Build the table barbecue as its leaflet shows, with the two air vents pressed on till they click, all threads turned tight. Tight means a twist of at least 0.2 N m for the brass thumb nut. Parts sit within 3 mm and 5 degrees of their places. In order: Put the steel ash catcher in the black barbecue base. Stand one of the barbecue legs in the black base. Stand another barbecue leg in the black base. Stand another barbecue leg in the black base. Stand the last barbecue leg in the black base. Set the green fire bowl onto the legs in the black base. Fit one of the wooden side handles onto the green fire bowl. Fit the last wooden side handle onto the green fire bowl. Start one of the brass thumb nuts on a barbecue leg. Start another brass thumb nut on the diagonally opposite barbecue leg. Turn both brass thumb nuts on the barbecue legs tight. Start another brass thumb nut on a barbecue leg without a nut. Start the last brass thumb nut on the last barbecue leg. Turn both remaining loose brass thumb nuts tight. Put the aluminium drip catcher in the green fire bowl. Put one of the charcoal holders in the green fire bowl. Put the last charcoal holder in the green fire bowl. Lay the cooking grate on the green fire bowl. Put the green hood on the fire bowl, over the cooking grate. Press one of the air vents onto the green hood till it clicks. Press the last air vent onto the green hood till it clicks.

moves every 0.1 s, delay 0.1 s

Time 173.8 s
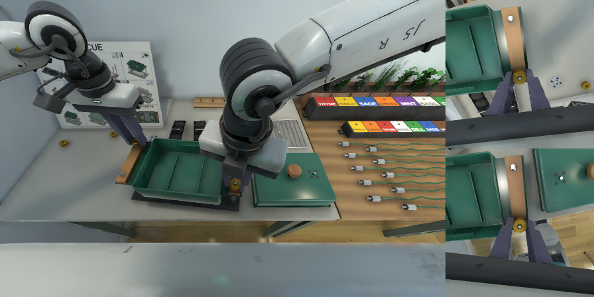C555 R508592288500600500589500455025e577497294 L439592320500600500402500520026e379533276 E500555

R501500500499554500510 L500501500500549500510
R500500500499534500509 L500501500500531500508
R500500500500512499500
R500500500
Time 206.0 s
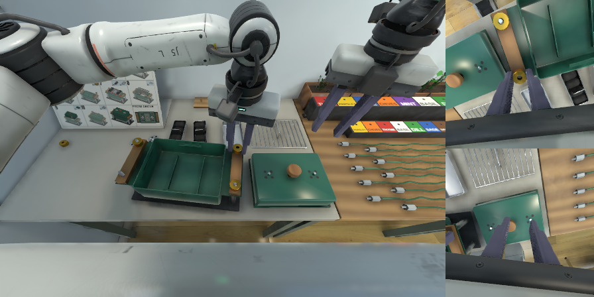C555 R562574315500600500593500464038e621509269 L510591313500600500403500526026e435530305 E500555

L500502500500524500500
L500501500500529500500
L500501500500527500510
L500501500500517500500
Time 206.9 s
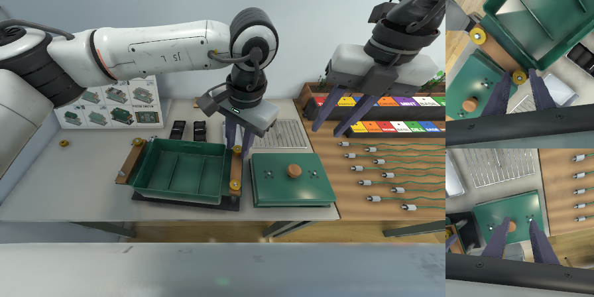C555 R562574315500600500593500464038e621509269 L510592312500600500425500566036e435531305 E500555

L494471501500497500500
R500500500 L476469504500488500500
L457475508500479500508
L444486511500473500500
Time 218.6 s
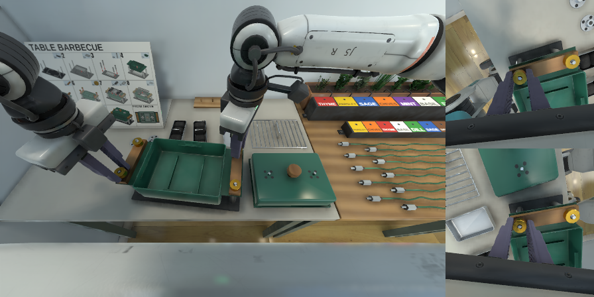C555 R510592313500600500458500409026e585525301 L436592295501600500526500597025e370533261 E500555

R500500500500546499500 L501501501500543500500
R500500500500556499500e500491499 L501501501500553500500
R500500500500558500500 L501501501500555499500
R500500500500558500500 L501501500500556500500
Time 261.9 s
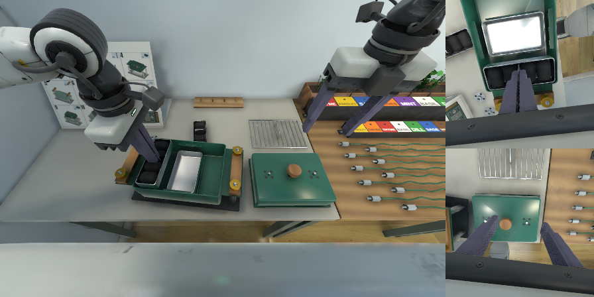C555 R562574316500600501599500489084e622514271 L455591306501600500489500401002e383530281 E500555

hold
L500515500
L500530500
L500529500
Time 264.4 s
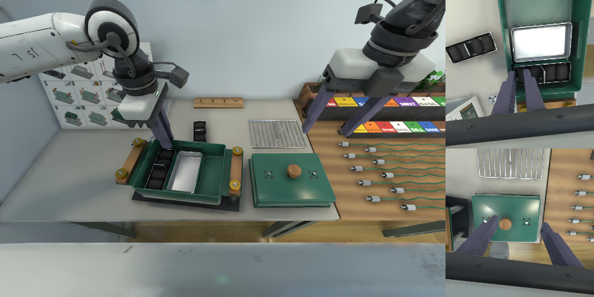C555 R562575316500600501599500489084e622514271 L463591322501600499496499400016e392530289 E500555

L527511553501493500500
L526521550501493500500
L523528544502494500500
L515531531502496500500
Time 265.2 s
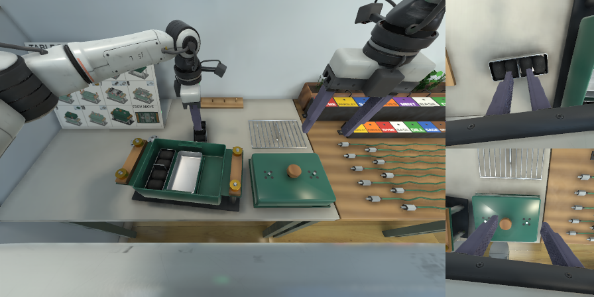C555 R562575316500600501599500489084e622514271 L478606350500600499510499400026e420537303 E500555

hold
L500513500
L501524501
L500525500
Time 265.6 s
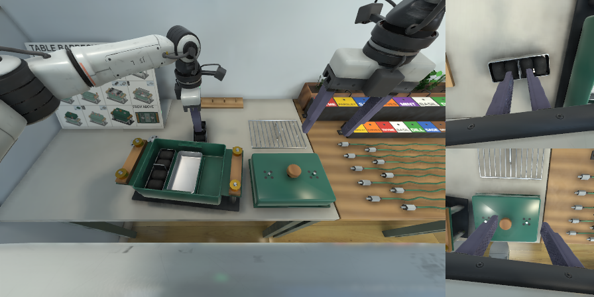C555 R562575316500600501599500489084e622514271 L478610350500600500510500400026e420538303 E500555

L500519500501500500474
L500511500
L500505500
hold
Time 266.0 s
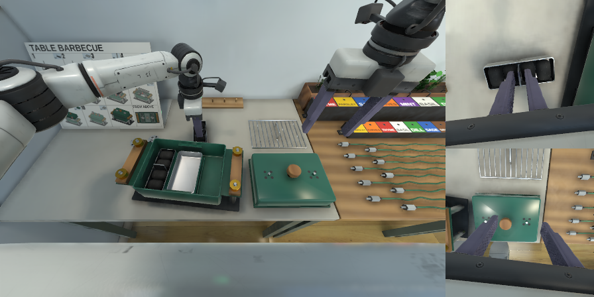C555 R562575316500600501599500489084e622514271 L478617350500600500510500400009e420542303 E500555

hold
hold
L500483499
L501465499
L502449497
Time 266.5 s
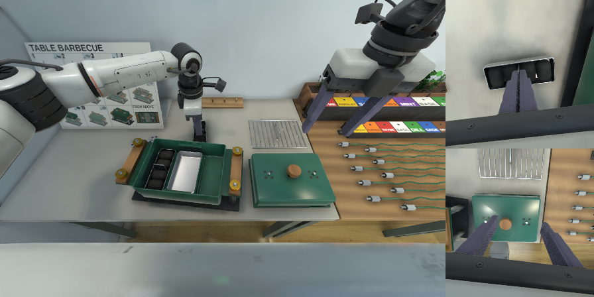C555 R562575316500600500599500489084e622514271 L478615350500600500510500400002e420541302 E500555

L502441492500501500500
L504439485499502500500
L506442477499503500500
L510451466500504500500
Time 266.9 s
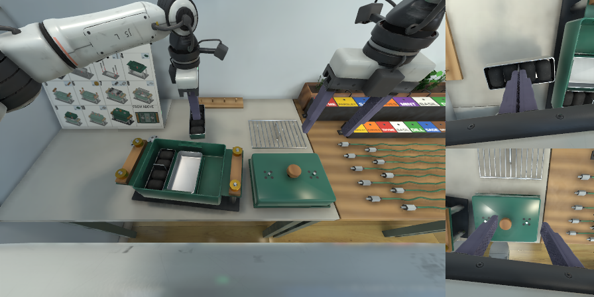C555 R562575316500600501599500489084e622514271 L479591346500600500508500400002e418530302 E500555

L513462455500506500500e493477494
L515479447499507500500e494484495
L516494442499507500500e497495498
L516509442499507500500e498503500
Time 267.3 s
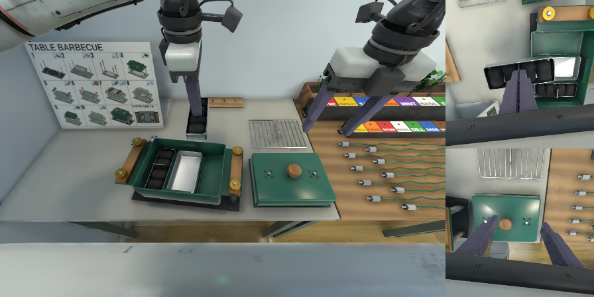C555 R562574316500600501599500489084e622514271 L484574328500600501500501400002e415520300 E500555

L515520445499506500500
L512524457498505500500
L509523470498504500500
L505515484
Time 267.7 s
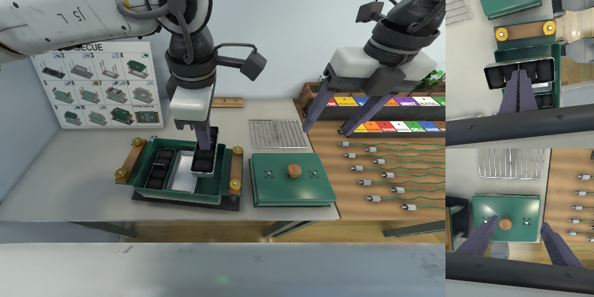C555 R562574316500600501599500489084e622514271 L490580306500600501491501400002e416522301 E500555

hold
L500500500500500499500
hold
hold
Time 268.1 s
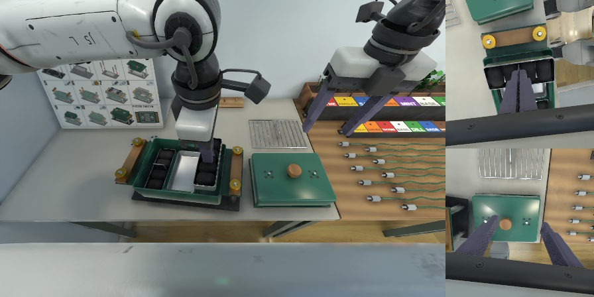C555 R562574316500600501599500489084e622514271 L491584302500600500489500401002e416524301 E500555

hold
hold
L501500500
hold
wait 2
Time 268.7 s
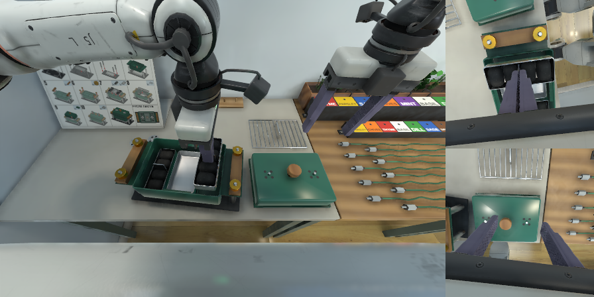C555 R562574316500600501599500489084e622514271 L491584302500600500489500401002e416524301 E500555

L500508500
L500516500500500499500
L500517500
L500513501
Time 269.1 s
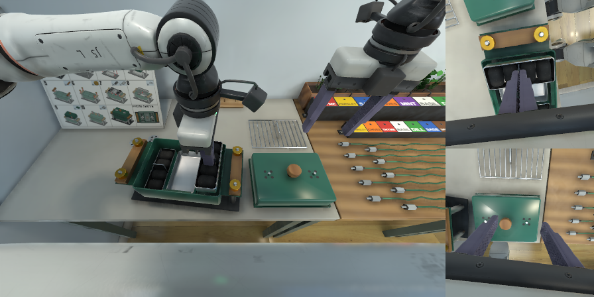C555 R562574316500600501599500489084e622514271 L491588302501600500489500401002e416526301 E500555

L500508500
hold
hold
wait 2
L500515500
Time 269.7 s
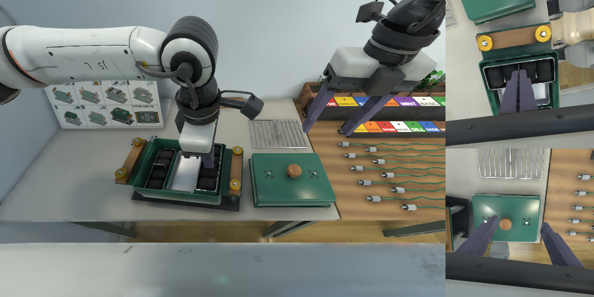C555 R562574316500600501599500489084e622514271 L491591302501600500489500401002e415528301 E500555

L500530500
L500529500
L500519500
L500509500
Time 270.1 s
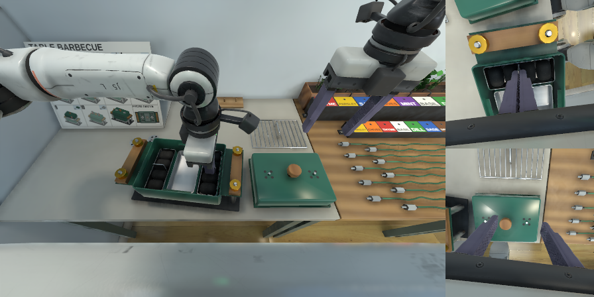C555 R562574316500600501599500489084e622514271 L491601302501600500489500401002e415533302 E500555

hold
hold
L500502499500500500514
hold
hold
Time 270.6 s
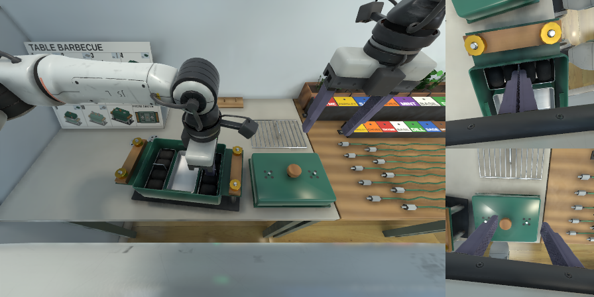C555 R562574316500600501599500489084e622514271 L491603302501600500489500401002e416534302 E500555

hold
R499504506501494500500 L500493500
R498510515502483500500e496501506 L499480500500499499500
R496517525504471501500e495504509 L487471502500495499500
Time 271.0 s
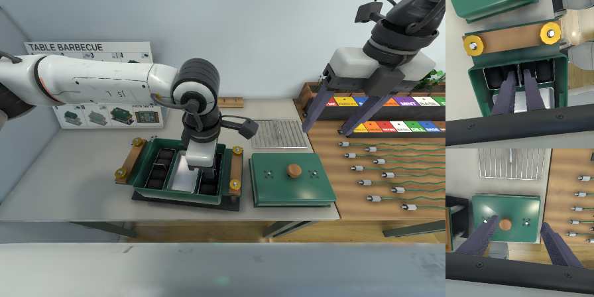C555 R562575317500600501600500493084e622514271 L491602302501600500489500401016e416534302 E500555

R494522532506463501500e495510511 L467471505500489500500
R493526536507459502500e495515512 L452474508499484501500
R492527537506457503500e495514511 L446477509499482501500
R492527536506457504500 L444479509500481501500
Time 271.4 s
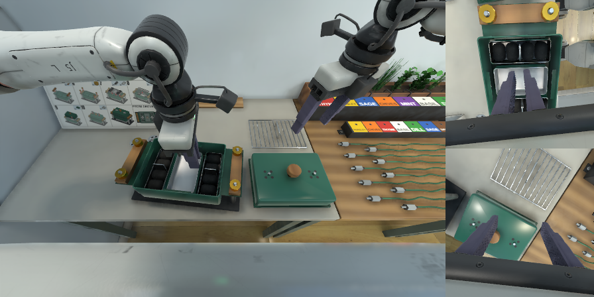C555 R560584330496600507590500543084e620518276 L479590304501600500504500400016e403528296 E500555

R492528536506457505500 L442480509500481501500
R492528535505457506500 L442480509500481501500
R492529534504458506500 L442482510499481501500e464495462
R493529530503462506500 L442483510499481501500
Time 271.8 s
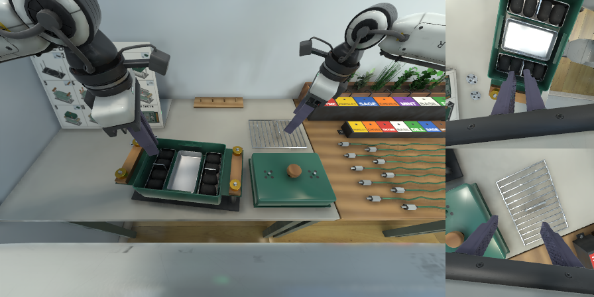C555 R556596345484598508545501589084e615526282 L454581308501600501532500405016e384526281 E500555

R494527524502470505500 L442485509499480501500
R497520515501481503500 L448489508500482501500
R498508506501491501500 L458495506500486501500
L473499504500491501500
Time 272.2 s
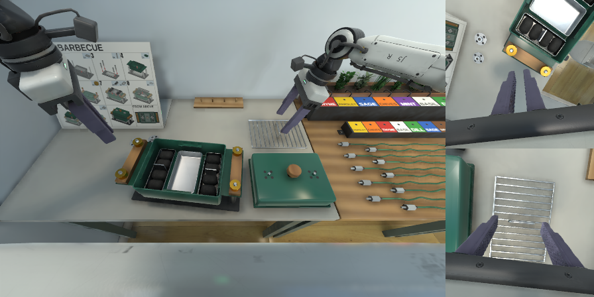C555 R554608355475597500502501600084e607534290 L429575312501600500558499419016e372526265 E500555

L489500502
L498500501
hold
hold
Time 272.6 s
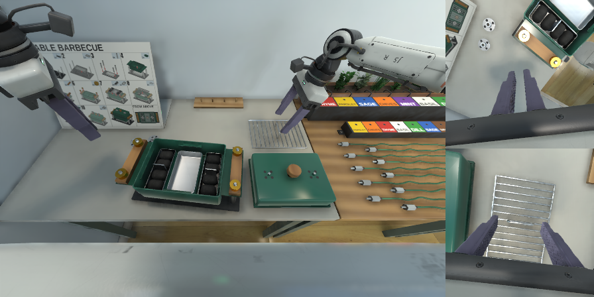C555 R554608356474597500499500600084e607534290 L422574313501600500565499424016e370527262 E500555

R499515502500500500503
R498529504
R498532503
R499524501500500500460
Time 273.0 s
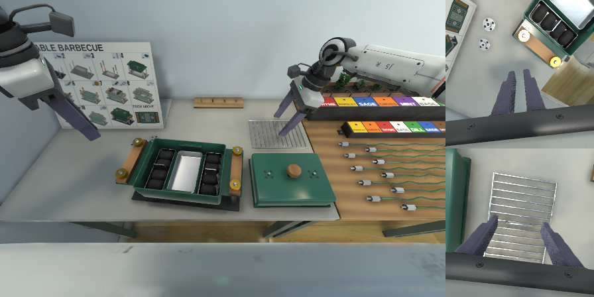C555 R554614357475597500500500600084e606537291 L422574313500600500564500423016e370527262 E500555

R500514500500500500460
R500506500500500500460
R500501501500500500460
R500500500500500500460
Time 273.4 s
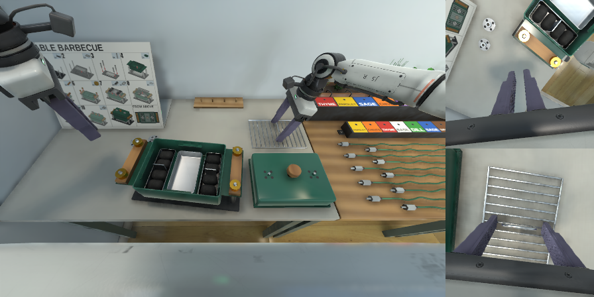C555 R553622357475597500499500600083e604541292 L422574313500600500564500423016e370527262 E500555

R500500500501500500460
R500500500500500500490
R500500500500500500490
R500500500501500500490
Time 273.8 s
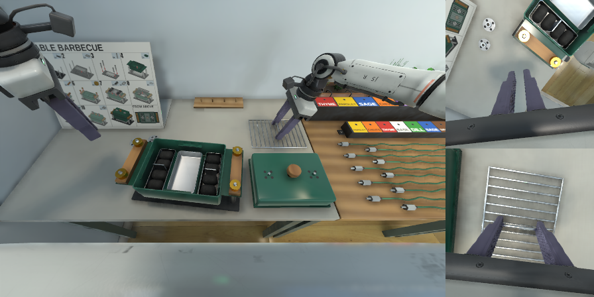C555 R553622357475597499499500600064e604541292 L422574313500600500564500423016e370527262 E500555

hold
R500500500
hold
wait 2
R499484500
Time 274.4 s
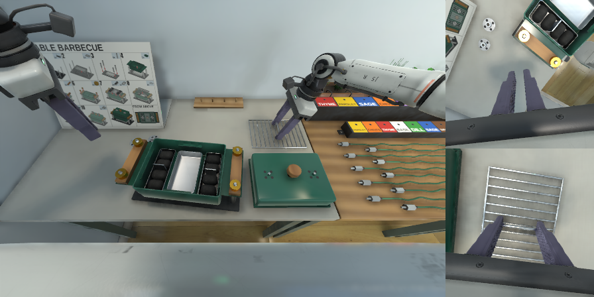C555 R553622357475597500499500600064e605541292 L422574313500600500564500423016e370527262 E500555

R497467499
R491452495500501501500e504476498 Le500500500
R484447489
R475449483
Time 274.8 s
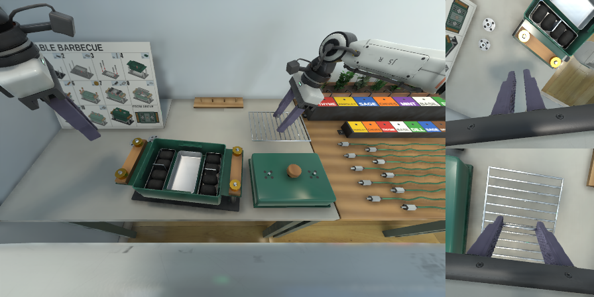C555 R551606355474597500500500600064e606535291 L422574313500600500564500423016e370527262 E500555

R467455478500501500500
R460464475
R456470472499502500500
R454477470499502500500
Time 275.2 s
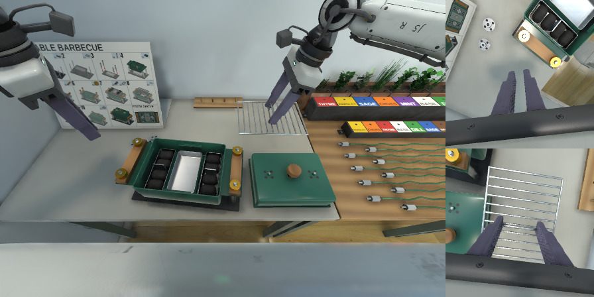C555 R535588345475597501502499600064e606525291 L422574313500600500564500423016e370527262 E500555

R452481469e484483507
R451486468500501501500
R450490468500502501500
R450494468499502501500
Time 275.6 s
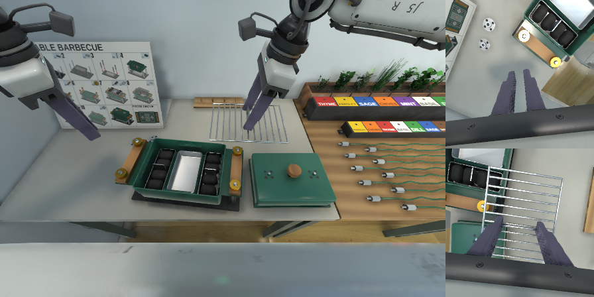C555 R514581332475597502505499600064e599518294 L422574313500600500564500423016e371527262 E500555

R450497467499502501500
R450500467500502501500
R450503468500502500500
R451507468e458492509
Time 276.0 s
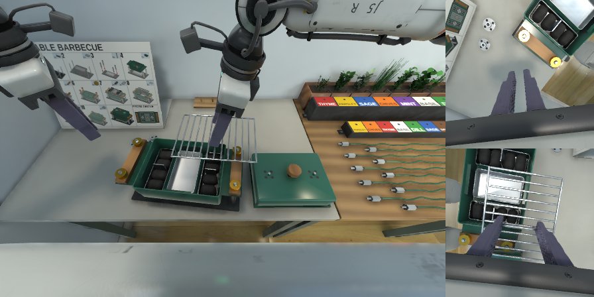C555 R492581317475597502508500600064e585515299 L422574313500600500564500423016e370527262 E500555

R454512470500501501500
R464516477500502501500
R476517484
R489511493
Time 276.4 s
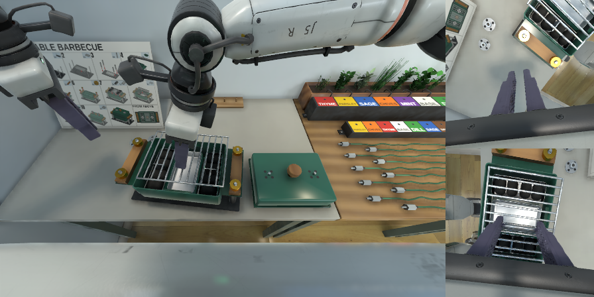C555 R475586306475597503511500599064e568513302 L422574313500600500564500423016e371527262 E500555

R497503498
hold
hold
R500504500
R499508500
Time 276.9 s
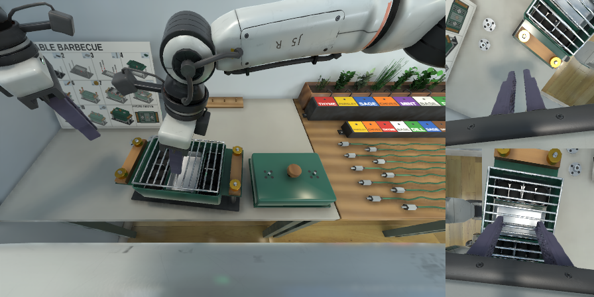C555 R473588304474597503511500599064e565514303 L422574313500600500564500423016e370527262 E500555

R499510500
R500510501
R501510500
R500509500
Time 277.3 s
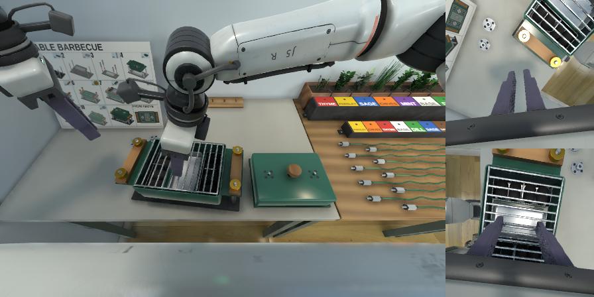C555 R472593305474597503511500599064e564516304 L422574313500600500564500423016e371527262 E500555

R500505500
hold
hold
R501502500500500499513
hold
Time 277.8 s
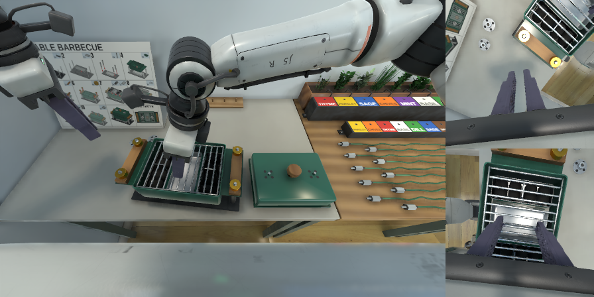C555 R472595305474597502510500599064e564517304 L422574313500600500564500423016e370527262 E500555

hold
hold
hold
hold
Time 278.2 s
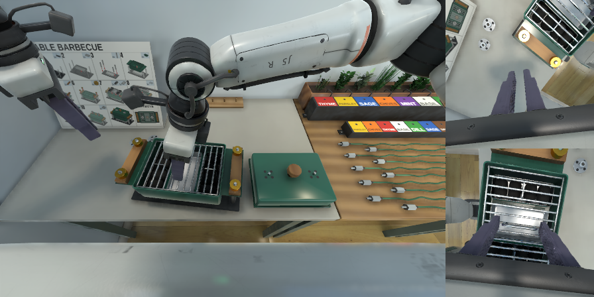C555 R472595305475597502510500599077e564517304 L422574313500600500564500423016e370527262 E500555

R500493500 L500500500
R500480500
R508472500501497501500
R524474500501492501500
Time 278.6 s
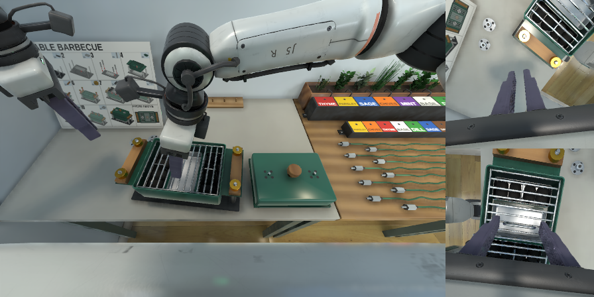C555 R473589304475597502510500600077e564515303 L422574313500600500564500423016e371527262 E500555

R540482500500488502500
R551492500499484502500
R557499500499481502483e559513485
R559504499499480502500e558515480
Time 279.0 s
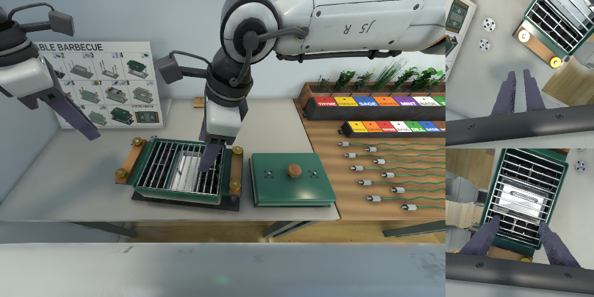C555 R491583305472596497490500599077e582515300 L422574313500600500564500423016e370527262 E500555

R559507498499480502500e554517476
R560508499499481502500
R559509499498481502500
R559511499498481501500
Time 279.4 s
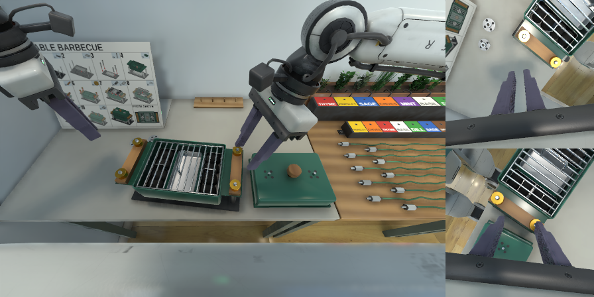C555 R517586304469594488461499592060e606523290 L422574313500600500564500423016e370527262 E500555

R559512500498481501500
R558513500498481501500
R552515499499483501500e519507476
R540516499499487501500 Le500499500
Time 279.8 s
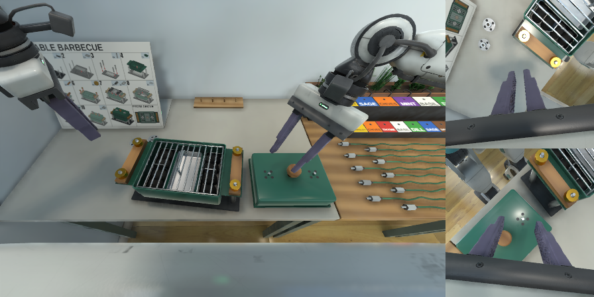C555 R542591304471593477437500578060e621530276 L422574313500600500564500423016e370527262 E500555

R525512500499492500500
R511506500
hold
hold
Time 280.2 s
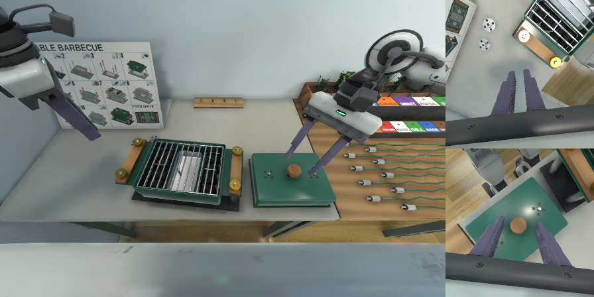C555 R551595304473593474430500571060e625531271 L422574313500600500564500423016e370527262 E500555

hold
R499513500
R499525499
R499526499
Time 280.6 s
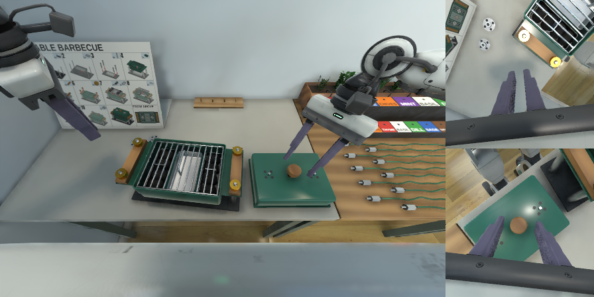C555 R551599304473593474430500571060e625532271 L422574313500600500564500423016e370527262 E500555

R500520500500500500460
R500512500500500500460
R500506500500500500460
hold
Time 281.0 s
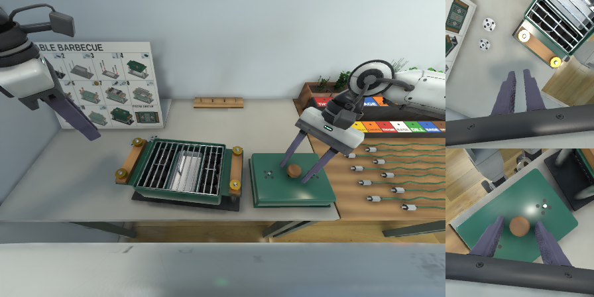C555 R551606303473593473430500571054e625535272 L422574313500600500564500423016e370527262 E500555

R500500500500500500460
R500499500500500500490
R500499500500500500490
R500499500500500500490
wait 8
R500483500
R500467500
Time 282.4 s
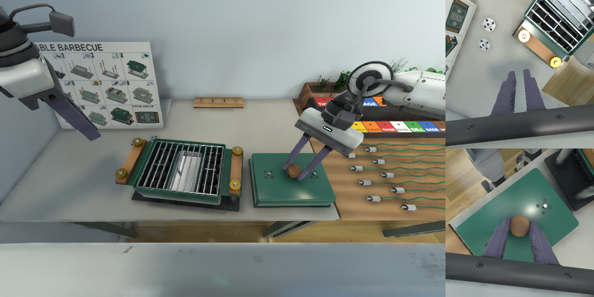C555 R551607303473593473430500571037e625536272 L422574313500600500564500423016e370527262 E500555

R499456500
R498452500
R494451500
R489453500
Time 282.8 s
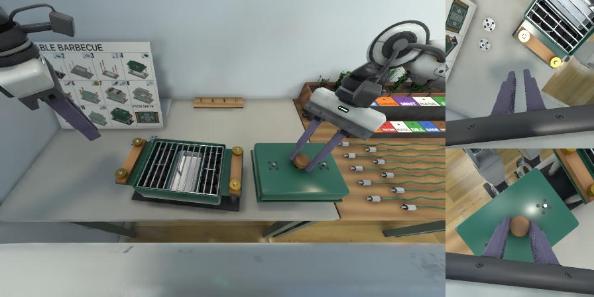C555 R551590303474593473430500571037e625530271 L422574313500600500564500423016e370527262 E500555

R482456500500501500500
R475460501e485479515
R468466500
R462472500500501501500
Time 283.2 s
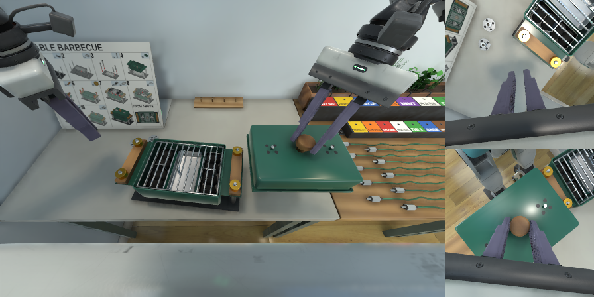C555 R543571303474593474430501572037e620523277 L422574313500600500564500423016e370527262 E500555

R458478500500502501500
R456483501500502500500
R454488501501502500500e469486521
R453492500501502501500e468487519
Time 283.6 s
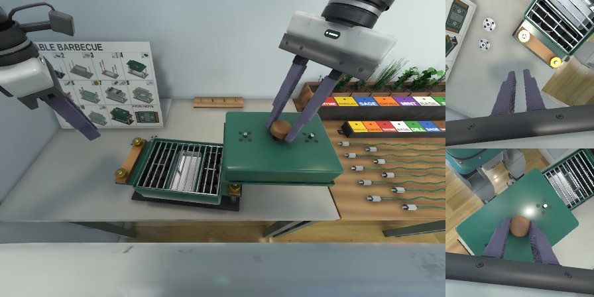C555 R526561303474593474432501573037e608516287 L422574313500600500564500423016e370527262 E500555

R453496500500502501500e467490518
R453498501500502501500e465492517
R453501501500502501500e464494515
R454503500500502501500e464496513
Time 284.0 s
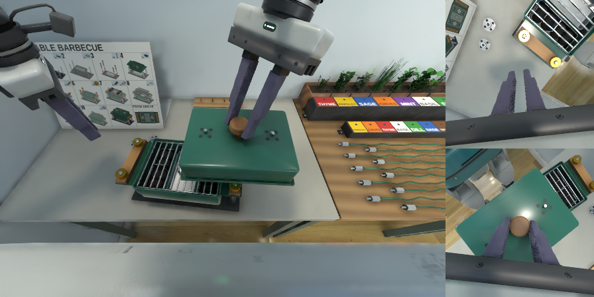C555 R505560304472593475434500575037e593511295 L422574313500600500564500423016e370527262 E500555

R454506500500502500500e462497512
R454508501500502500500e461499510
R455512500500502501500e462501508
R460515500
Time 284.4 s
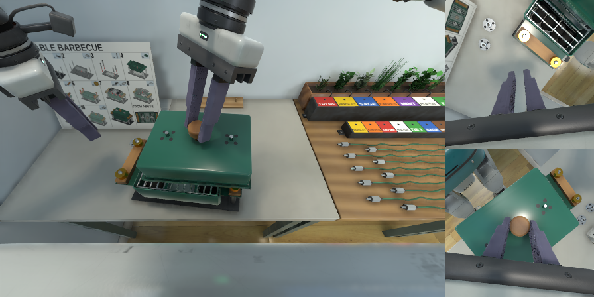C555 R484563304472593476436501577037e575510300 L422574313500600500564500423016e370527262 E500555

R475520501501501501500
R490524501
R499515500
R502504500
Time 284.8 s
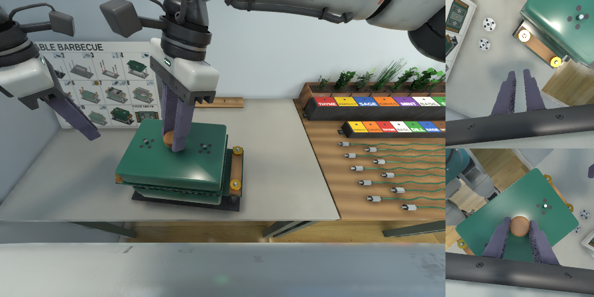C555 R472572304471593477438500578037e565513303 L422574313500600500564500423016e371527262 E500555

hold
hold
hold
hold
R500504499
